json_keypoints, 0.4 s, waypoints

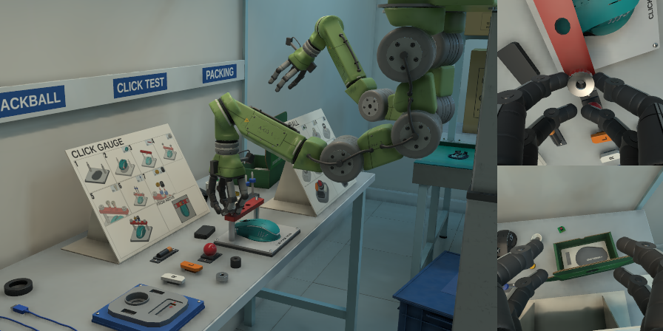R 602 -352 365, 67 -6 -74, -9 -100 0, 74, tips 18 -45 146, 18 45 147, -18 45 147, -18 -45 147. L 493 234 103, 0 0 -100, -93 36 0, 22, tips 19 19 147, 18 -19 146, -18 -10 144, -18 9 144. Base. Camera -142 1380 562, 43 -86 -25, -89 -45 1
{"right": {"points": [522.1, -345.3, 454.1, 606.2, -305.2, 364.9, 598.1, -399.0, 364.9], "thumb": [18.4, -44.9, 146.4], "index": [18.4, 45.3, 146.7], "middle": [-18.4, 45.4, 146.6], "ring": [-18.4, -45.2, 146.8]}, "left": {"points": [493.9, 233.9, 222.9, 473.8, 241.8, 103.0, 513.2, 226.4, 102.9], "thumb": [18.9, 19.2, 147.1], "index": [18.4, -19.1, 146.3], "middle": [-18.4, -10.3, 143.9], "ring": [-18.4, 9.0, 143.6]}, "base": [0.0, 0.0, 0.000]}

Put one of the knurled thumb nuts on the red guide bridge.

{"right": {"points": [522.8, -344.8, 454.1, 606.9, -304.6, 364.8, 598.8, -398.9, 364.9], "thumb": [18.4, -44.8, 146.4], "index": [18.4, 45.0, 146.7], "middle": [-18.4, 44.6, 146.9], "ring": [-18.4, -45.2, 146.7]}, "left": {"points": [505.3, 223.1, 223.3, 500.8, 236.2, 103.3, 508.8, 210.0, 103.3], "thumb": [18.3, 10.4, 144.0], "index": [18.4, -11.6, 143.8], "middle": [-18.4, -8.8, 143.4], "ring": [-18.4, 8.8, 143.6]}, "base": [0.1, 0.0, 0.000]}
